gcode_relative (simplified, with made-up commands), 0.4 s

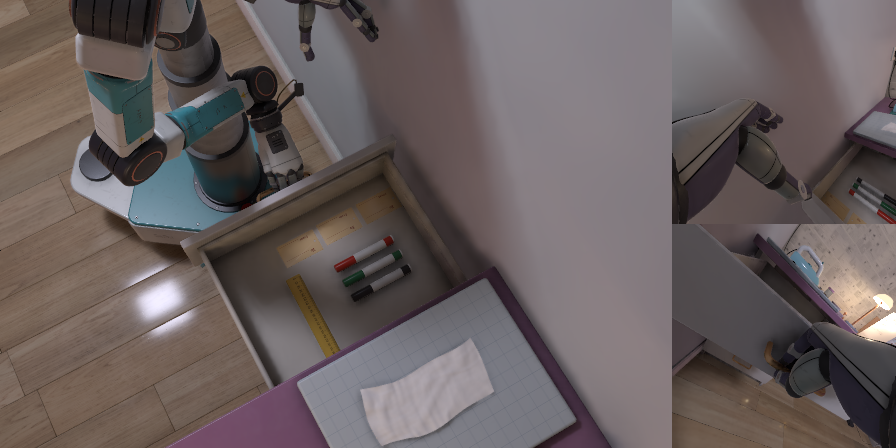R 216 -155 636, 13 -25 -96, 49 -83 28, 0, tips 15 43 121, 21 54 121, 5 52 122, -13 57 120, -28 60 108. L 296 -33 976, 39 -51 -77, -92 -22 -32, 93, tips 15 10 122, 21 -103 119, 4 -105 123, -13 -106 119, -28 -102 98. Camera 371 -744 2108, -4 32 -95, 99 11 0

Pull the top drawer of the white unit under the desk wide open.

T1 M100 (thumb) -2.3 -17.6 6.7
T1 M100 (index) 0.1 6.7 2.2
T1 M100 (middle) 0.0 3.0 1.0
T1 M100 (ring) -1.5 5.4 1.5
T1 M100 (little) 0.5 5.2 1.0
